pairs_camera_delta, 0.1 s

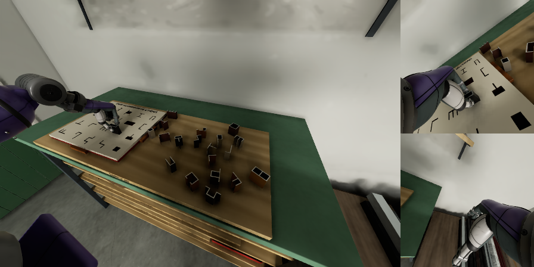R 422 25 12, 0 76 65, 67 -48 57, 96, tips 15 -12 123, 21 106 124, 4 106 125, -13 107 122. L -345 -27 534, 1 75 67, -32 63 -70, 1, tips 16 -35 125, 16 -58 126, 7 -44 67, -11 -42 59. Base. Head 27 40. Camera 392, 0 -77 -64

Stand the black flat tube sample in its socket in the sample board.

R: position x=+0 y=+0 z=+0 | L: position x=+0 y=+4 z=+3 grip=-1 thumb thumb_x=+1 thumb_y=-8 thumb_z=-2 index index_x=+1 index_y=+8 index_z=-2 middle middle_x=+0 middle_y=+0 middle_z=+0 ring ring_x=+0 ring_y=+0 ring_z=+0 | head pan=+0.0 tilt=-0.1
